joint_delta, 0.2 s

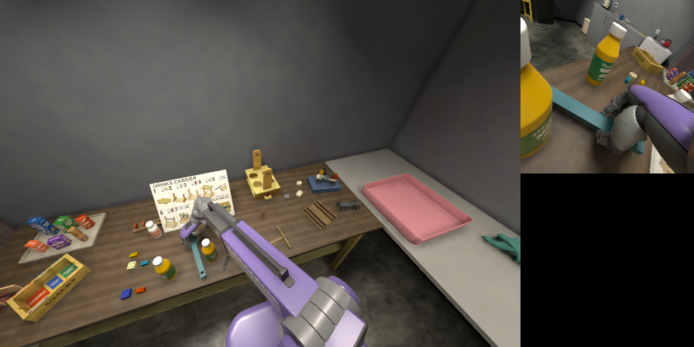R joints -23 74 151 39 -78 -85, 536 341 38, -17 -4 -98, -20 98 0, 21, tips 15 28 122, 24 64 123, 6 64 122, -8 29 70, -16 30 60. Torso joints 691. Base. Camera 35 146 897, 70 -23 -67, -31 -95 0

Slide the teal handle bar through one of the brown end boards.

R500531491496476520485t502517495i499491498m500492497r500499497l500500499 B500500500
